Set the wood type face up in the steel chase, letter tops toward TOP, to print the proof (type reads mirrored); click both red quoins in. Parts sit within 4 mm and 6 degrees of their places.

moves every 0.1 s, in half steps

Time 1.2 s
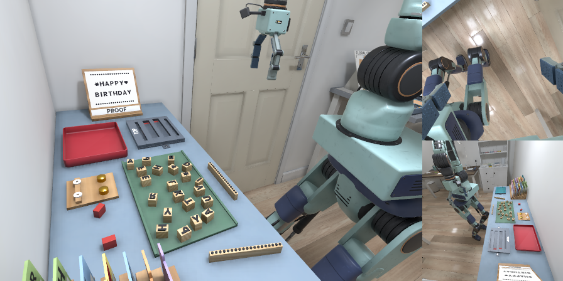C529 R548544446500600500481500598138e606434394

hold
B500498500
B500491500
B500483500
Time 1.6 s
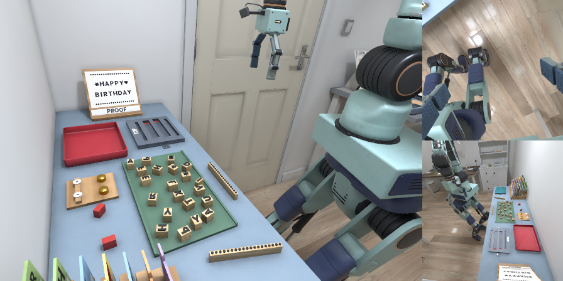C529 R547543448500600500481500598138e606434395

B500476500
B500472500
B500471500
B500471500
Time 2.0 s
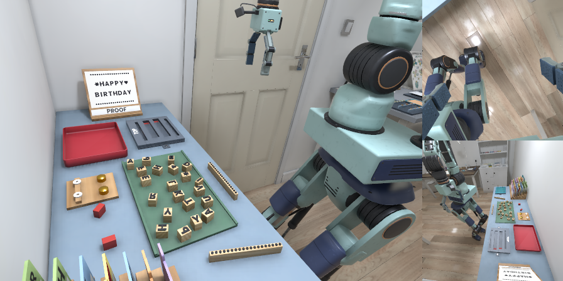C529 R545544459500600500481500598138e604434407

B500474500
B500480500
B500488500
hold
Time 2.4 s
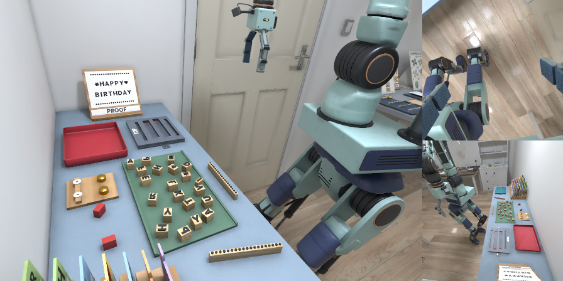C529 R543544468500600500481500598138e602434416

hold
hold
hold
hold
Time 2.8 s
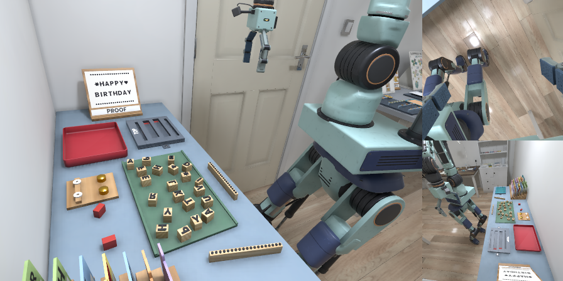C529 R543544468500600500481500598138e602434416

R499500498500500500460
R496500495500498500460
R491500486500496500460
R476500466500492500460
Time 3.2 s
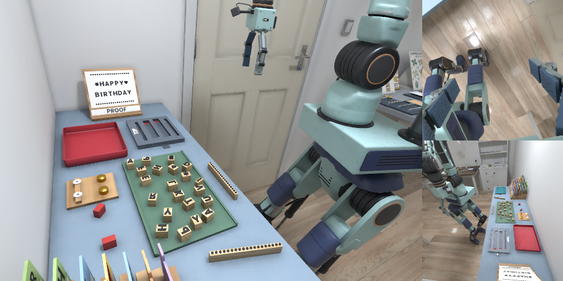C529 R542544466500600500479500598106e602434416

R462500443500486500460
R447500423500480500460
R439500411500476500460
R434500404498474501460
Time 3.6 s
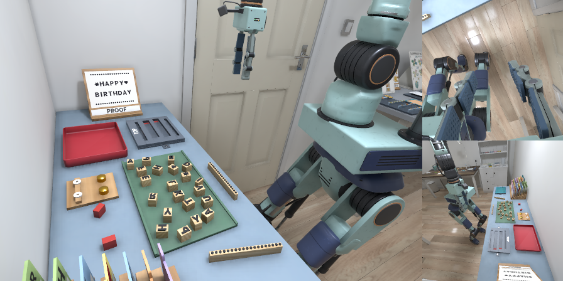C529 R529543448501600501464500593048e600434414

R431504401498474501500
R433514400498474501500
R431526401498474501500
R433546400498474501500
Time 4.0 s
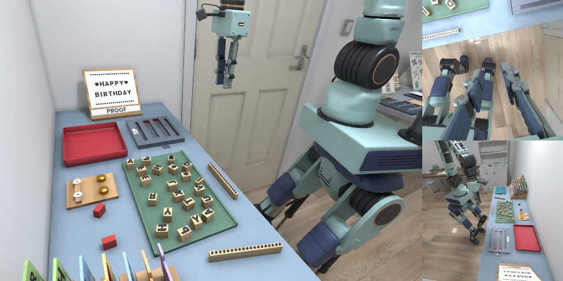C529 R516546429501600501448500585030e590435409

R431566401499474503500
R433578404499474503500
R433584404499474503500
R432588402499474503500
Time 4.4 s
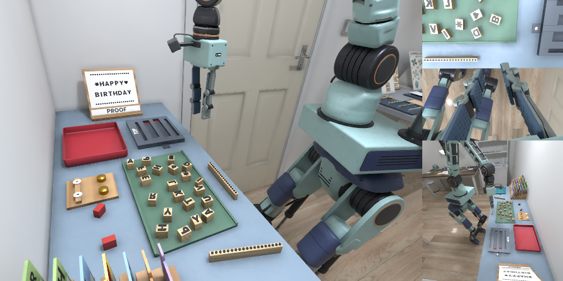C529 R499565405501600501430500572030e570441397

R435582406497474503500
R444570420497478503500
R453558435499484503500e447542461
R469538458499490503500e468530473
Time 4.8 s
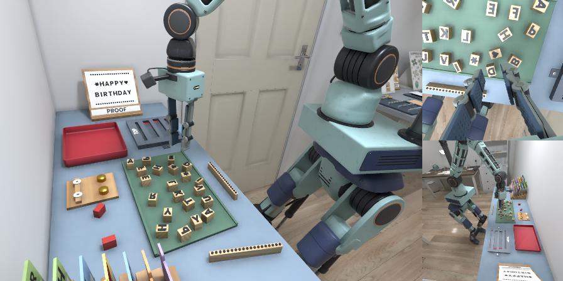C529 R488578390501600501421500561030e555451387

R485518480499494503500e485514488
R494504496
hold
hold
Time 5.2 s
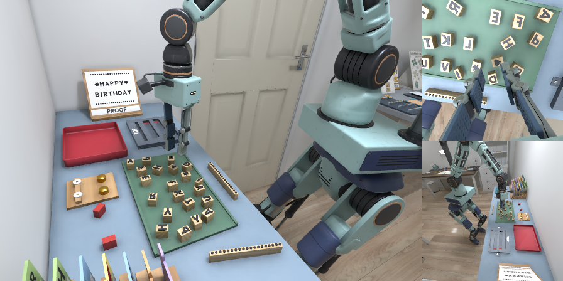C529 R486581387500600500419500559030e553453385

hold
R499500503
R497502503
R496514506
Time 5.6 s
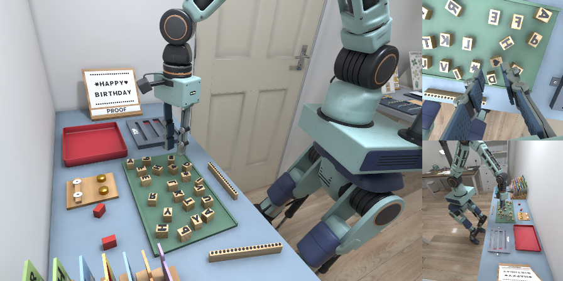C529 R486581387500600500419500559030e552453385

R496528506
R494542506
R494546506500498500500
R496538506
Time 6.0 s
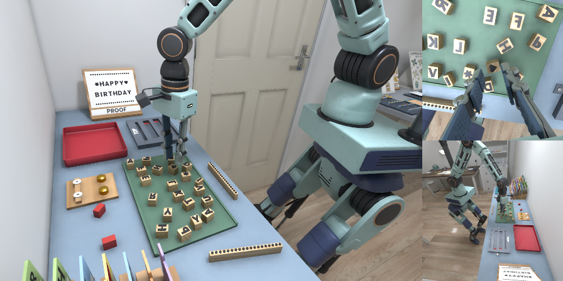C529 R485589389500600500419500559030e547457385

R497522503
R500514500
R500514500
R500516500
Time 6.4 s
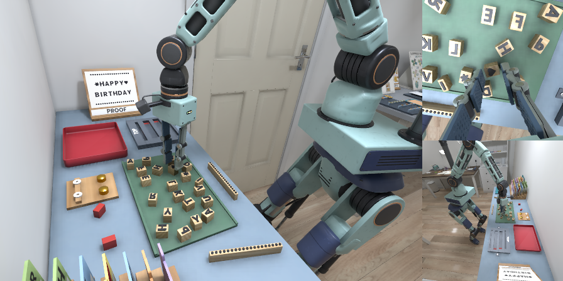C529 R485593389500600500419500558030e545459385

R500516500
R500512500
R500510500
hold
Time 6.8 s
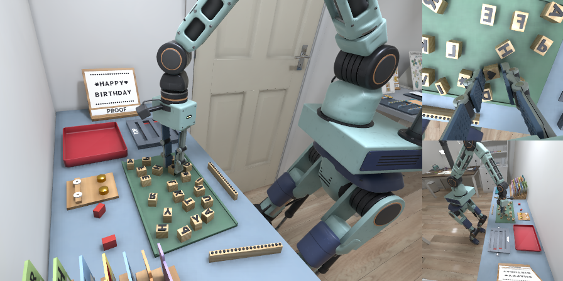C529 R485596389500600500419500558030e543461385

hold
hold
R500500500500500500483
hold
hold
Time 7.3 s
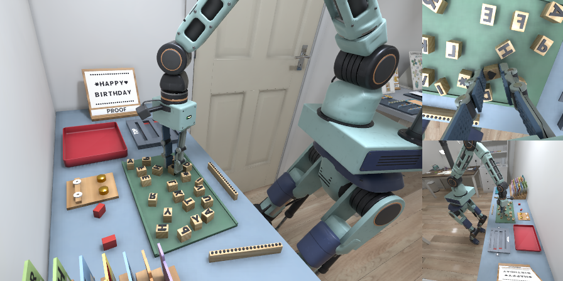C529 R485596389500600500419500558023e543461385

hold
hold
hold
R500496500
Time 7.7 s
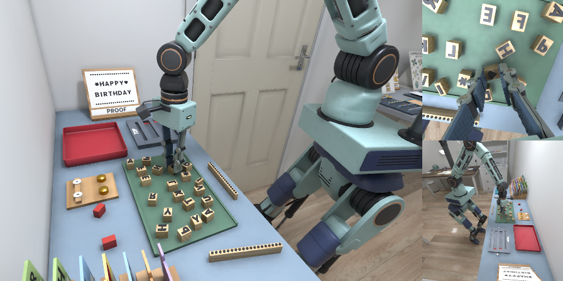C529 R484596389500600500419500558023e543461385

R500490500
R501476502500502500500
R499460503500504500500
R494452513500516500500
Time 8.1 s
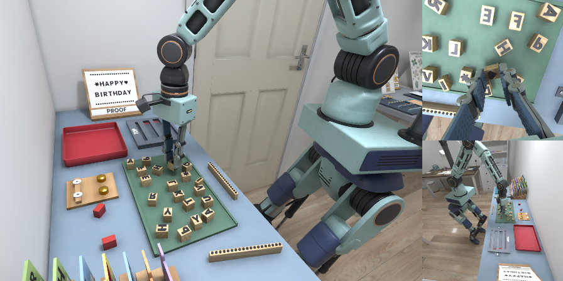C529 R484591389500600500420500560023e546458386

R484458528500534500500
R476474548502556499500
R467490566503578501500e484516490
R461500578504594501500
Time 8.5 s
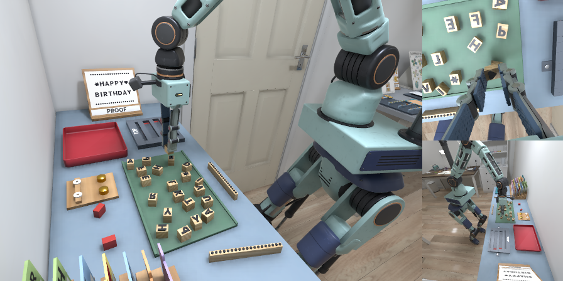C529 R480585399500600501451499587023e546458386

R457502581504598501500
R457502586506602500500
R460502583506598500500
R459502581506600500500
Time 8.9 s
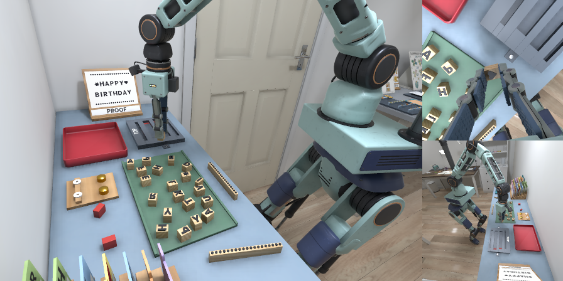C529 R471585418502600505524495597023e537467385

R460502583504600499500
R463502578504592499500e453560518
R467508566504578499500
R476510544502556499500
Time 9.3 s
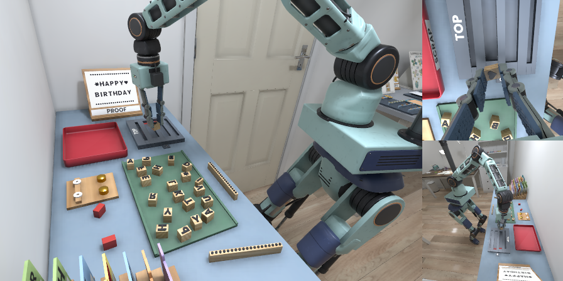C529 R463585434507600504580492560023e527480389

R487508525502532499500
R496504512501514502500
R499502503501504502500
hold
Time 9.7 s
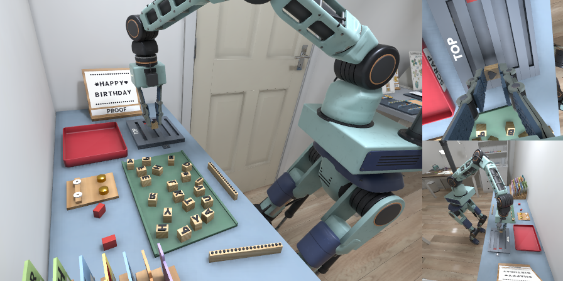C529 R461587437507600504588492547023e525483392

hold
R501508502
R503516501502500499500
R504516499
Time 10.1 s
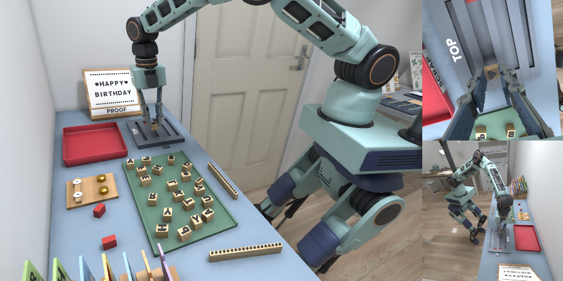C529 R461588438508600504588491547023e524484391

R504514494
R503516495
R501520497
R502518499
